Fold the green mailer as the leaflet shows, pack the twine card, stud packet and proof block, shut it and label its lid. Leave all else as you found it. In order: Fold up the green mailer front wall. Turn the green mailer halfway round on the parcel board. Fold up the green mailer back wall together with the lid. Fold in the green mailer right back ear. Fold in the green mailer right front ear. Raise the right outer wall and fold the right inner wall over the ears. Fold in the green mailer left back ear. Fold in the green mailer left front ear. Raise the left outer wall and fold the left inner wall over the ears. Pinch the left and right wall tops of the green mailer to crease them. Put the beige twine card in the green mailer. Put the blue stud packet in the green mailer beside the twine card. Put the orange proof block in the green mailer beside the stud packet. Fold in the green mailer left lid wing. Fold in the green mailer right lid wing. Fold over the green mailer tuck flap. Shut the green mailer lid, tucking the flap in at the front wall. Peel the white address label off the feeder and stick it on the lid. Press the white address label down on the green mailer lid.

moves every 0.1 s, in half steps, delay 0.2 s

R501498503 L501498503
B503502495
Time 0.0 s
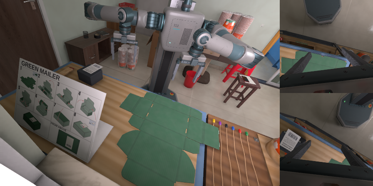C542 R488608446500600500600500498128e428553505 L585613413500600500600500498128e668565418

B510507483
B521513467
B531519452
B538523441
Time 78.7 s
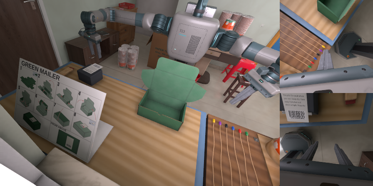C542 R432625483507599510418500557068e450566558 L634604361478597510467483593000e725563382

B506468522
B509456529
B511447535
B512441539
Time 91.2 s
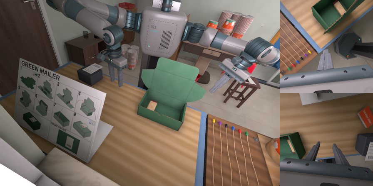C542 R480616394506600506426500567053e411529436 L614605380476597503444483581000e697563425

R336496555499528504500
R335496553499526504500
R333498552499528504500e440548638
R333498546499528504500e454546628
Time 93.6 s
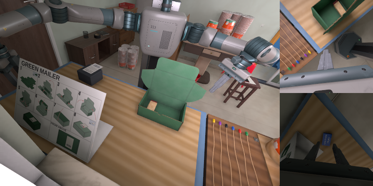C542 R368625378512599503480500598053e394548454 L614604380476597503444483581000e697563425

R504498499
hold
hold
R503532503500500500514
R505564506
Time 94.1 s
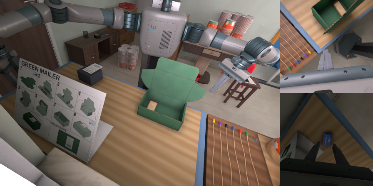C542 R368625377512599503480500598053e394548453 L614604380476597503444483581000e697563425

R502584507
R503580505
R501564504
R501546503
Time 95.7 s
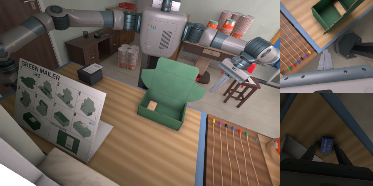C542 R368643378512599503480500598067e394556452 L614605380476597503444483581000e697563425

hold
R502498501500500500475
hold
hold
hold
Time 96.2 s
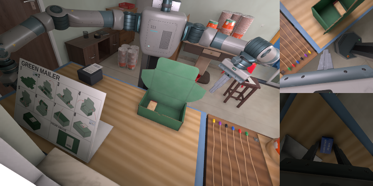C542 R368643378512599503480500598046e394556452 L614605380476597503444483581000e697563425

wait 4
R501492503
R501466504
R502436513e495464515
R505410545
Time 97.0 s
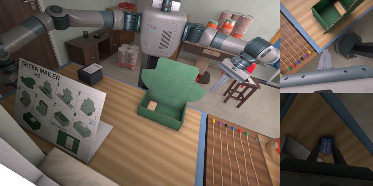C542 R368643378512599503480500598044e394556452 L614605380476597503444483581000e697563424

R512402583
R528406618499498502500
R552418629499494502500
R591436617499486502500
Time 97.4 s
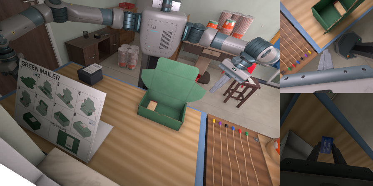C542 R369629386512599503480500598044e391549461 L614605380476597504444483581000e697563425

R626452594499480504500
R649466572499476504500
R662472559498474506500e493502550
R668476546499472504500
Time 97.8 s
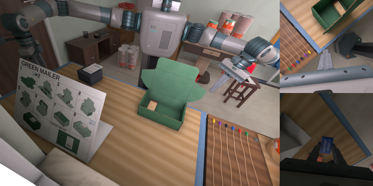C542 R384619403509600502472501596044e384548485 L613604380476597503444483581000e697563425

R673478531499470502500
R673484510500470500500
R674488492502468501500e519454418
R674490473503468499500e531444388
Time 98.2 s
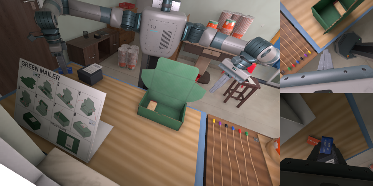C542 R410616410505600502458501591044e383548491 L614604380476597503444483581000e697563424

R674492460503468497500e543440369
R671494449503468497500e556442356
R669496442503468497500e569448348
R668498439503468497500e580456345
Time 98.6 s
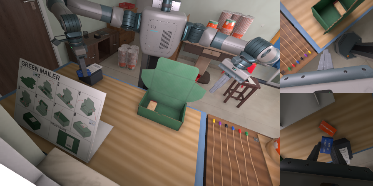C542 R437614405504600504442499582044e387540476 L614605380476597503444483581000e697562424

R668498438504468495500e592462347
R667498435502468494500e604468350
R667498435502468494500
R667498435501468496500
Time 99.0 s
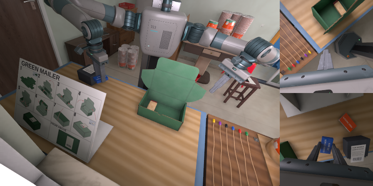C542 R464614395504600507429498570044e399532452 L614605380476597503444483581000e697563424

R667500437501468496500
R667498435501468496500
R667498437501468496500e644502388
R666500439501470496500e649506398
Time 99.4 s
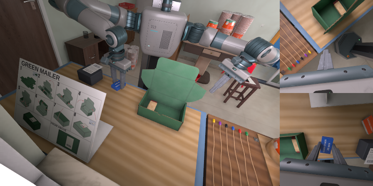C542 R490614384504600509417499556044e417528429 L614605380476597503444483581000e697562424

R667500441501474496500e652510409
R666504445501482496500
R667506448501488498500
R669508450499494497500
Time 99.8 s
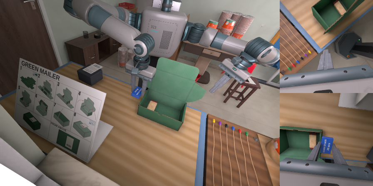C542 R517614373504599511409499542044e440528412 L614605380476597503444483581000e697562425

R661508454
R616506469
R564504484
R522500496
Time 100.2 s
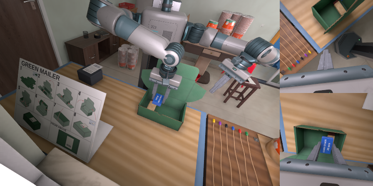C542 R543615365504599512408499539044e466532401 L614605380476597503444483581000e697562424

hold
hold
hold
hold
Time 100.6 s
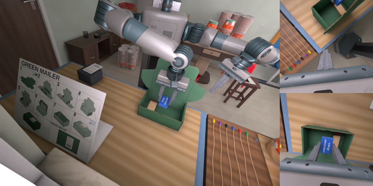C542 R548616363504599511408500539044e473533400 L614605380476597503444483581000e697562424

hold
R496500501
hold
hold
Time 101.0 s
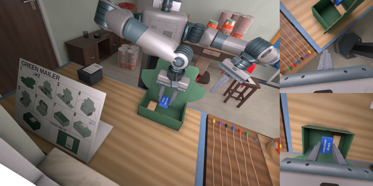C542 R549616363504599511408500539044e473533400 L614605380476597503444483581000e697562424

hold
hold
R497530503
R497562503
R497590503
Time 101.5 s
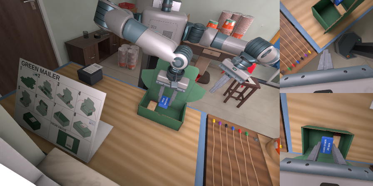C542 R548616363505599511408500539044e473533400 L614605380476597503444483581000e697562424

R499596502
R499592502
R499586502
R499568502
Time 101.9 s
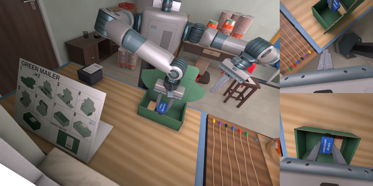C542 R548630363505599511408500539044e473540398 L614605380476597503444483581000e697562424

R499550504
R499528504
hold
hold
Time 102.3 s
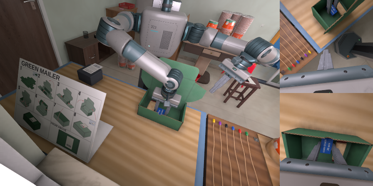C542 R548641363505599511408500539044e474548397 L614605380476597503444483581000e697562424

hold
hold
R497498501500498500508
hold
hold
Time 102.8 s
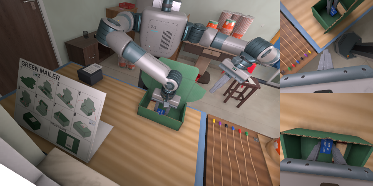C542 R548642363505599511408500539044e474549397 L614605380476597503444483581000e697562424

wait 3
R499476502
R499436502e500458506
R497398501e497438510
R495374503
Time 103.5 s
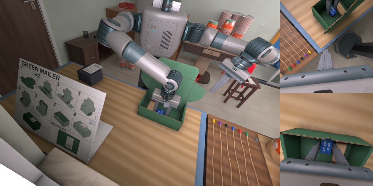C542 R548642363504599511407500538052e474548397 L614605380476597503444483581000e697562424

R469384511500498500500
R424414522500492500500
R376450534500486500500
R346480542502480501500
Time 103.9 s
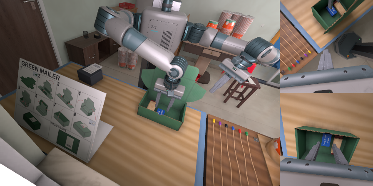C542 R547624363504599511407500538052e472537399 L614605380476597503444483581000e697562424

R331496545502478501500
R328506549502478501500
R325508550502478501500e357506568
R325510550502478501500e360508578
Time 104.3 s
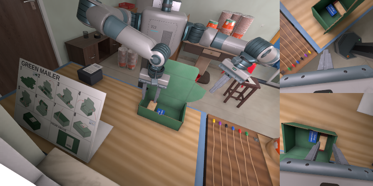C542 R525619369503599511404500529052e452533405 L614605380476597503444483581000e697562424

R325510550502478501500e367514584
R326510548500478500500e373514592
R326510548500478500500
R326510548500480500500
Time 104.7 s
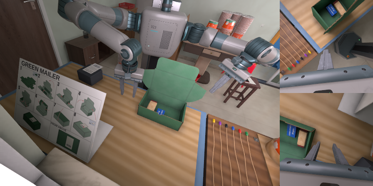C542 R497620377502599512401500517052e428534418 L614605380476597503444483581000e697562425

R325510550502480501500
R326510548501478503500
R326510548501478503500e415524612
R328510549499478502500e425522611
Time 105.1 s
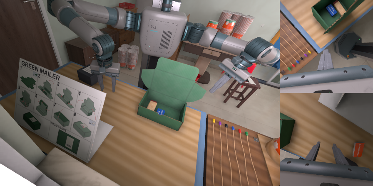C542 R469622384501599512400501505052e408537435 L614605380476597503444483581000e697563425

R328508549499478502500
R328508549500478500500
R355508541502482501500
R408506528
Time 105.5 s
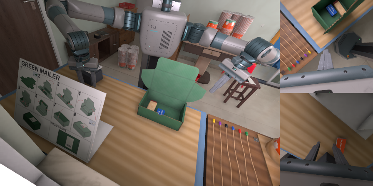C542 R441624392499599512400500493052e395542455 L614605380476597503444483581000e697563425

hold
hold
hold
R501498503499500502500
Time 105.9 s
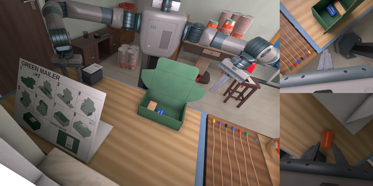C542 R422625397499599512401501485052e389545466 L613604380476597503444483581000e697563425

hold
hold
R501532503500500500520
R501566504
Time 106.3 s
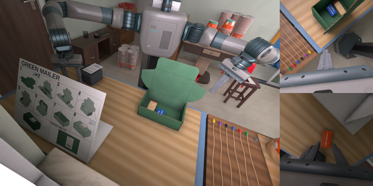C542 R422625397498599512401500485052e389545467 L614605380476597503444483581000e697563424

R501586504e503524484
R501582504
R501562503
R501546503
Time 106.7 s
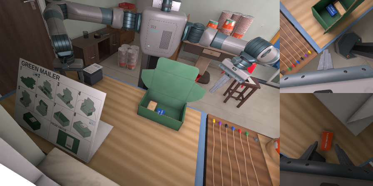C542 R422633398498599513401500485072e389548465 L614605380476597503444483581000e697563424

R501526503
hold
hold
hold
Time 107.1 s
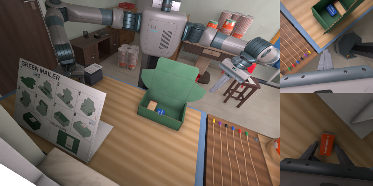C542 R422642398498599513401500485072e389551464 L614605380476597503444483581000e697562425

R500498500
hold
R500498500500500500475
hold
hold
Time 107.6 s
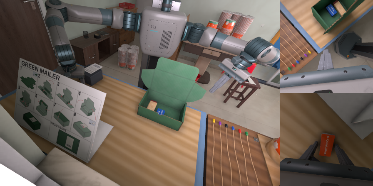C542 R422643398498599512401500485072e389551464 L614605380476597503444483581000e697562425

hold
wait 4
R501480503
R501448503
R502406501
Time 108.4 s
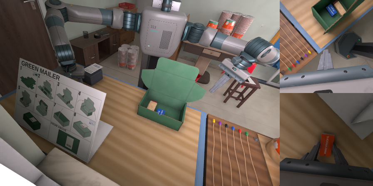C542 R422643398498599512401500485049e389551464 L614605380476597503444483581000e697562425

R504370501
R531362495500504500500e509444497
R576380486500508500500
R621416475500512500500
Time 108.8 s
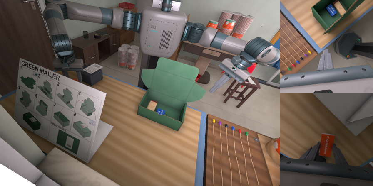C542 R422628398498599512401500485049e389548466 L614605380476597503444483581000e697562424

R654454471502516501500
R670480465500518500500e566462389
R676496465500520500500e579464380
R678498466500520500500
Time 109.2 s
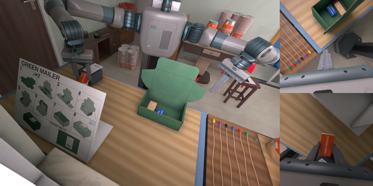C542 R441615393499599512400500492049e394539458 L614605380476597503444483581000e697563424

R681500465500520500500
R681500465501520498500
R679502464501520498500e615482387
R679500464499520497500e623482394
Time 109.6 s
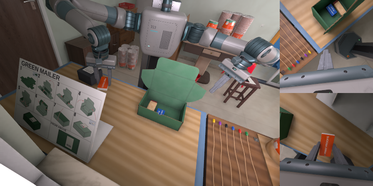C542 R470615387499599512400499503049e407533438 L614605380476597503444483581000e697563424

R679500464499520497500e632486399
R681500465499518497500e638490407
R679500464499518497500e645498413
R679500464498520499500
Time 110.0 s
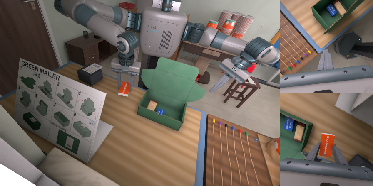C542 R499615380501599513401499514049e427530420 L614605380476597503444483581000e697562424

R679500464498520499500
R677500463498520499500
R676500465499520497500
R677498463499520497500
